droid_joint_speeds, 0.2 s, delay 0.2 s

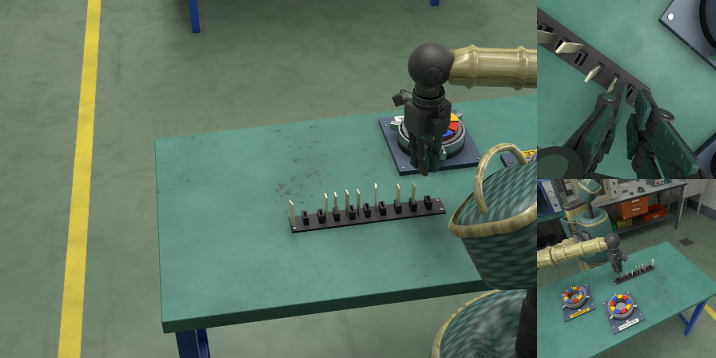R joints 138 58 63 116 118 94 60, 596 -280 124, 0 0 -100, -11 -99 0, 13. Torso joints 404. Base. Camera -492 737 1234, 68 -40 -61, -54 -84 -6

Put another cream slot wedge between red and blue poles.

[0.04, -0.05, -0.06, 0.11, 0.02, -0.10, 0.52, 0.88, 0.000, 0.000, 0.000, 0.00]
